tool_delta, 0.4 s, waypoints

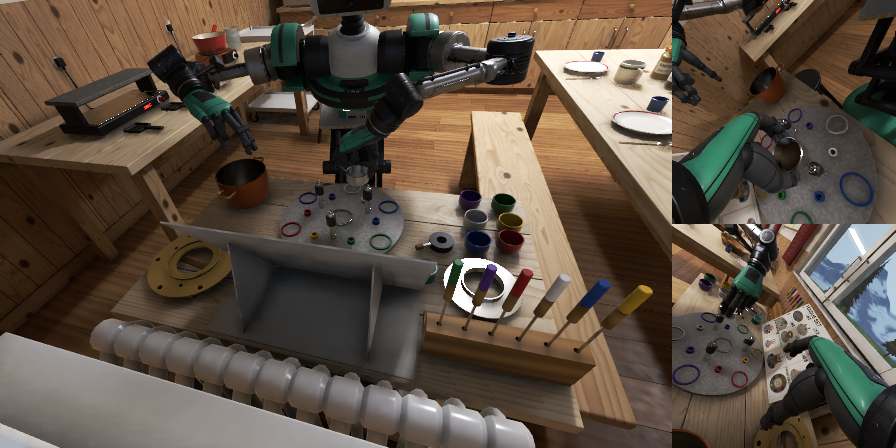R -253 317 637, 20 97 -16, 74 -25 -62, 96, tips 15 -12 123, 23 106 124, 6 106 125, -10 40 67, -21 39 60. L 24 407 645, 0 100 1, 91 0 -42, 51, tips 15 -15 125, 24 -80 125, 6 -81 125, -10 -43 57, -22 -42 52. Base. Camera 1261, -5 67 74, 100 7 0

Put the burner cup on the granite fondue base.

R500500500500500500500t500500500i500500500m500500500r500500500l500500500 L462461573500499484485t500488499i499507499m500506499r500500500l500500500 B500500500
